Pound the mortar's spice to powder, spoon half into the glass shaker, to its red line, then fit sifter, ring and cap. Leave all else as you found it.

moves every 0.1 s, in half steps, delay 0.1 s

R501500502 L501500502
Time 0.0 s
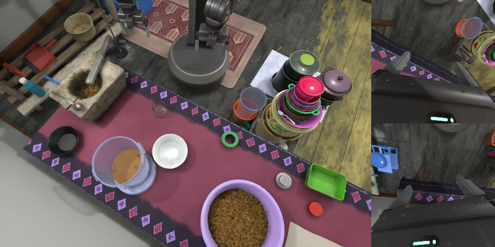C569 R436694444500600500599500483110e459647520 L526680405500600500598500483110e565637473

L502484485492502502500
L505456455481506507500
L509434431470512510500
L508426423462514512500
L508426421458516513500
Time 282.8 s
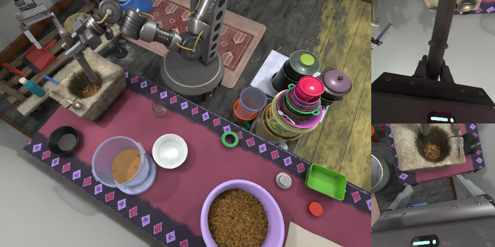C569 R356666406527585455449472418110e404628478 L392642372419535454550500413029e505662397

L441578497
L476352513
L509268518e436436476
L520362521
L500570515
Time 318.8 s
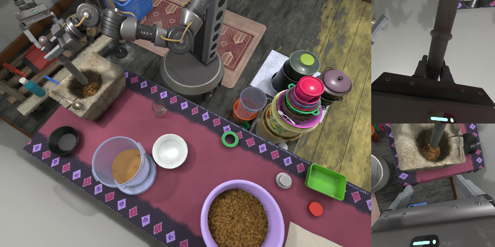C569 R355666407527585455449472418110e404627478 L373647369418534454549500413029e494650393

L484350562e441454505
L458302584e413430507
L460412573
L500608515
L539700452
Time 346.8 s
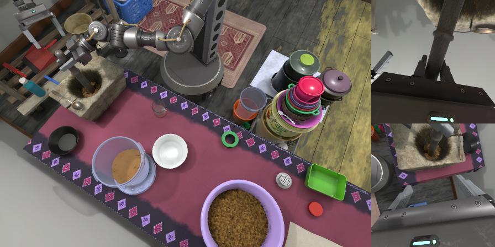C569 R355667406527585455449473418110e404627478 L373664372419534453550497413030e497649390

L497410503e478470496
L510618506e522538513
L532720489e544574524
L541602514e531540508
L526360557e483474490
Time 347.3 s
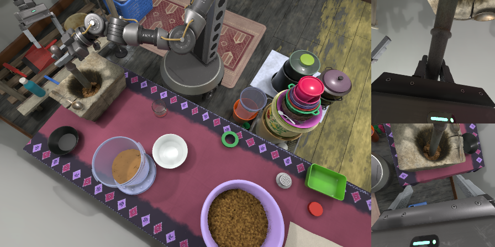C569 R354666406527585455449473418110e404627478 L374663370419535454549500413029e498649389

L508310593e458460497
L500380587
L504574530
L505706451
L508614428e524518496
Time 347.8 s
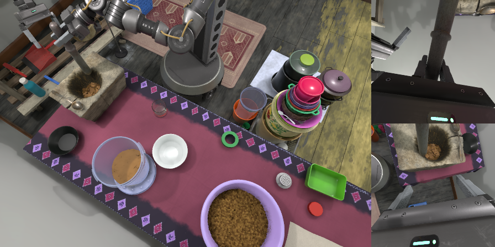C569 R355666407527585454449472418110e404627478 L377646384418534453549499413029e496645388

L498390463e483460484
L490296511e460440484
L496366518
L502578501
L501722467
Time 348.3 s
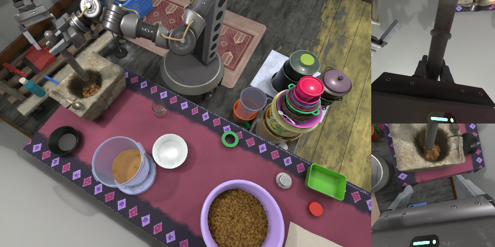C569 R355667406527585455449473418110e404627478 L376641375418535454549500413029e496642386

L528660466e536544509
L552448501e532490473
L568318538e523466463
L569322540e516476475
L563420533
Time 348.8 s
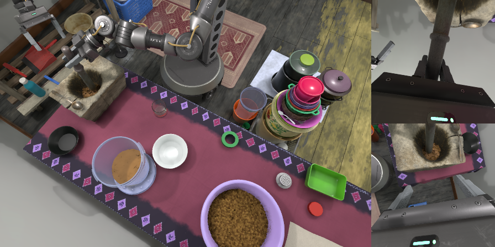C569 R354668405527585455449473418110e404627478 L382652373419536454549500413029e504646383

L520566507
L470658479
L448694466e476532535
L463532485e467498515
L489348507e460452488
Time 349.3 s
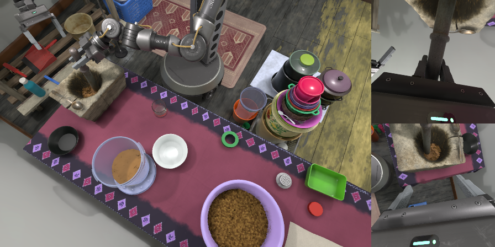C569 R355667405527585455449473418110e404627478 L383666373418534454549501413029e506650385

L504296514e460444484
L503358512
L496526507
L476662496
L480712480e499548533
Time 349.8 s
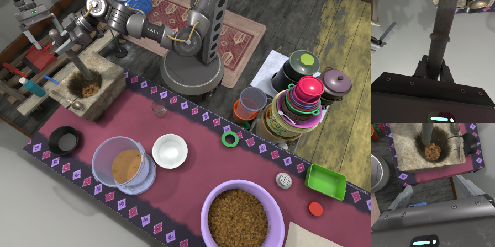C569 R355666406527585455449473418110e404627478 L381643374418535454549500413029e500643384

L513552470e512506497
L548354464e523452454
L568302459e529446447
L567354455e531462461
L538504479e527506491
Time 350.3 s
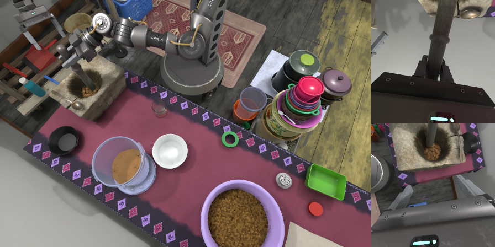C569 R355667405527585455449473418110e404627478 L384647366419535454549500413029e506642380

L486632508e503542526
L448706537e467564561
L460578536e458524536
L490372525e461462494
L517294508e470438473
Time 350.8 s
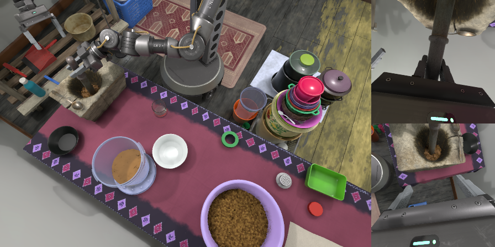C569 R354667405527585455449473418110e404627478 L381667368418534454549502413029e505650385

L518344506
L507506512
L482646519e502540524
L472718518e492558546
L478560481e479504514
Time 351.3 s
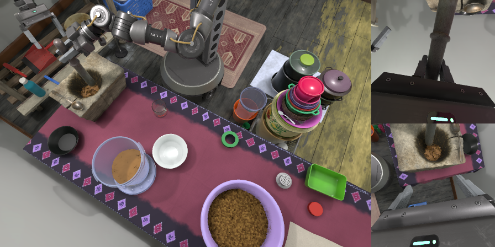C569 R355666406527585455449473418110e404627478 L381653370418535454549501413029e503645383

L486340442e466426472
L494302417e469412463
L495382429e476442480
L505592495e501532518
L508704554e509586549
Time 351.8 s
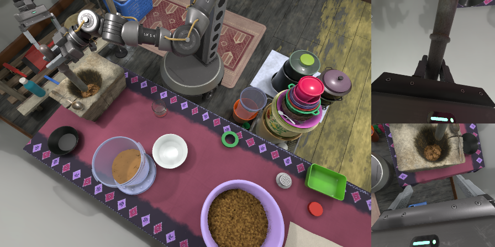C569 R355666405527585455449473418110e404627478 L377643358419535454549500413029e499638381

L514590569e507548527
L516362535e486464485
L518296499e479434468
L515388502
L513594519
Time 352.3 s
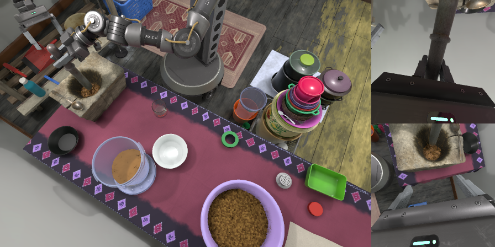C569 R355667405527585455449473418110e404627478 L378643365418535454549500413029e500641382

L504718530e516578543
L479616522e482532532
L441370495e425436506
L424292481e401398500
L434368487e417424514
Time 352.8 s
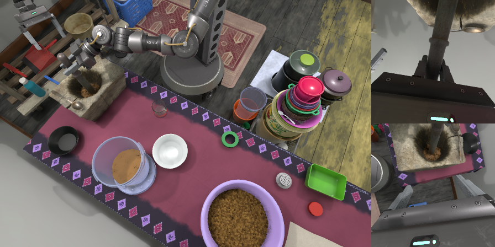C569 R355667405527585455449473418110e404627478 L374658367419535453550500413029e497645386

L491574506e485520523
L549706520e548590524
L571614518e560562499
L543378507e515470471
L514286498e479430468
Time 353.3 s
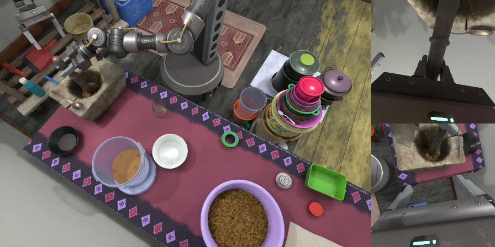C569 R355667405527585455449473418110e404627478 L373667367419535454549499413029e497648389

L503376503e478458487
L515586510e517532510
L531724508e541582528
L538624511e534550512
L522382513e493470483
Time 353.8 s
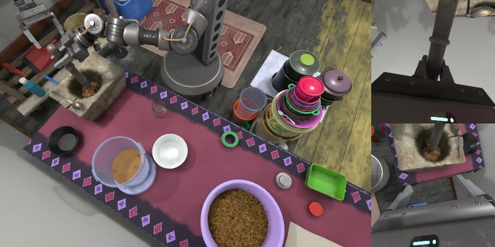C569 R355667406527585455449473418110e404627478 L376661368418535454549501413029e500646386

L510280514e468432473
L504348515
L505464511
hold
hold
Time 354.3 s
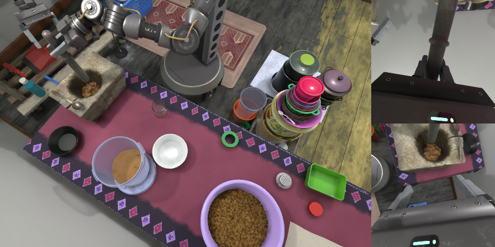C569 R355666406527585455449472418110e404627478 L378641370419535454549500413029e498641384

L462494545
L433514582
L462622560e471526539
L527704493e539560514
L553574457e544520480
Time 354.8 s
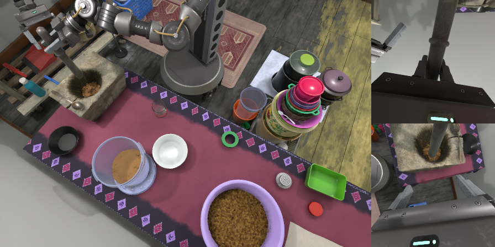C569 R355666406527585455449473418110e404627478 L368648379418534454549501413029e491642389

L526350472e496454470
L499290498e468436480
L499408513e479472497
L509618504e518538512
L528724480e539572523
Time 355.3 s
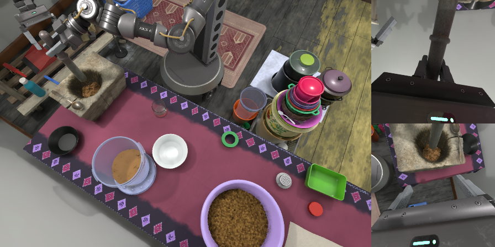C569 R355666406527585455449473418110e404627478 L374641373418535454549500413029e494639385

L542610501e533540506
L536372548e498476486
L528298588e474462488
L522358589e472478503
L512528544
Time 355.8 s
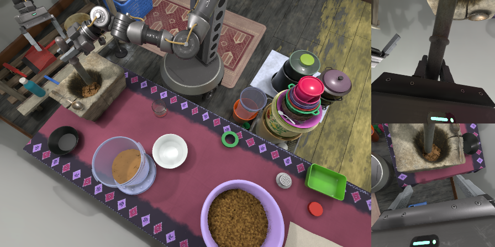C569 R355667404527585455449473418110e404627478 L380646377418535454549500413029e499643384

L495668472
L492700423e519530507
L490524449e498494494
L492312494e468444482
L496298522e461448492
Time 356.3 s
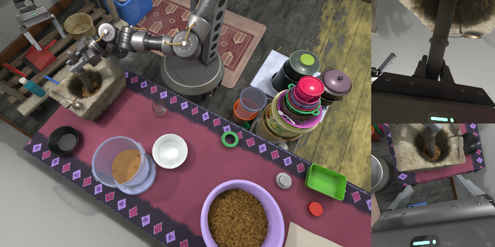C569 R355668404527585455449473418110e404627478 L379666373419535453550498413029e501646385

L503410518e476476502
L498608494e504526514
L496724462e514556527
L520654466e527540509
L550436495e534486472
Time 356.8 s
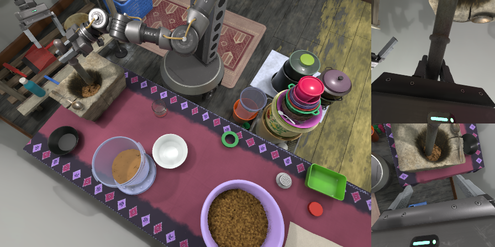C569 R355666406527585455449472418110e404627478 L377663373418535454549501413029e499645386

L573310524e530460457
L575318523e525470469
L569416519e529496484
L524550506e524514498
L475636490e500524515
